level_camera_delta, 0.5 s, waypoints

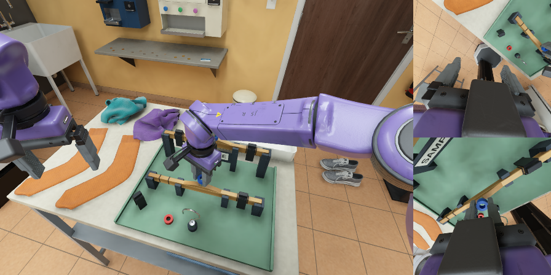R -13 483 336, 0 100 0, 77 0 -64, 26. L -275 310 244, 0 100 0, 98 0 20, 94. Base. Camera 607, 0 69 72, 100 0 0

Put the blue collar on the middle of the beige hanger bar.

R499521500500500501492 L500500500500500500500 B500500500
